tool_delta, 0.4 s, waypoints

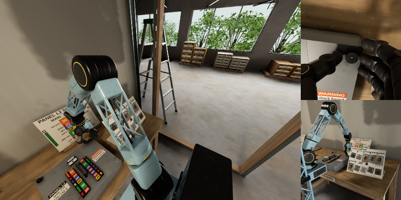R -496 721 494, 1 100 0, 45 0 89, 31, tips 0 -28 175, 30 27 179, 0 26 178, -30 27 178. Base. Camera 836, 0 56 83, 100 0 0

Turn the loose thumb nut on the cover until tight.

R500501500500500408501t500500500i500500500m500500500r500500501 B500500500
